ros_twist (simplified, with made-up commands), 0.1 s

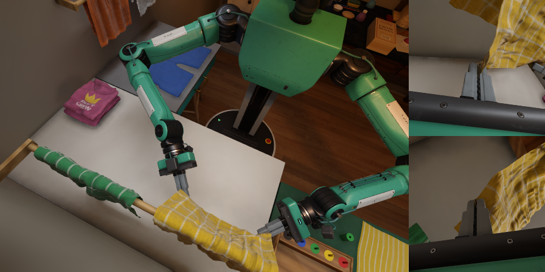R 730 -104 1016, 72 64 -26, -50 74 45, 2. L 728 150 1013, 72 -64 -27, -50 -74 45, 2. Base. Camera 871 -35 1664, -48 -14 -87, -42 90 9

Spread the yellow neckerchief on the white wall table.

right_twist: {linear: {x: -0.090, y: -0.008, z: 0.039}, angular: {x: 0.43, y: 0.46, z: -0.03}}
right_gripper: {position: 0.004}
left_twist: {linear: {x: -0.086, y: 0.005, z: 0.040}, angular: {x: -0.45, y: 0.47, z: 0.03}}
left_gripper: {position: 0.004}
cmd_vel: {linear: {x: 0.000, y: 0.000}, angular: {z: 0.00}}
